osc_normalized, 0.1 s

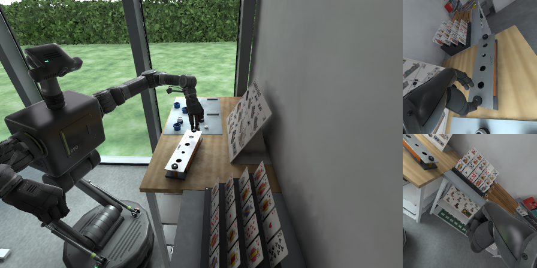R 343 -307 167, 0 0 -100, 94 33 0, 0, tips 21 44 80, 17 48 125, 6 43 74, -10 40 66, -22 39 59. L 477 345 104, 0 0 -100, -62 78 0, 35, tips 15 -22 124, 24 -71 125, 6 -71 125, -10 -40 66, -22 -40 59. Base. Camera 837 -506 654, -29 78 -55, 94 33 -3

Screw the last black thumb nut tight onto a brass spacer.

[-0.002, 0.002, 0.001, 0.000, 0.000, 0.000, 1.00, 0.000, 0.000, 0.000, 0.000, 0.000, 0.000, 0.000, 0.000, 0.000, 0.000, 0.000, 0.000, 0.000, 0.000, 0.000, 0.004, 0.008, -0.005, 0.012, -0.004, 0.025, 0.29, 0.000, 0.000, 0.000, 0.000, 0.000, 0.000, 0.000, 0.000, 0.000, 0.000, 0.000, 0.000, 0.000, 0.000, 0.000, 0.000, 0.000, 0.000]
